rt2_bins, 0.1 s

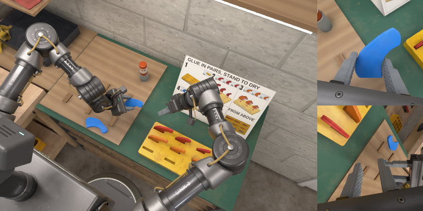R 535 -139 198, -35 55 -76, -75 33 58, 28. L 517 32 145, 57 -27 -78, -63 -74 -21, 45. Base. Camera 160 -327 1116, 38 22 -90, 51 -86 1

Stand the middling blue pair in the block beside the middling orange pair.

0 133 137 131 133 132 122 191 131 120 131 127 122 123 159 128 128 128
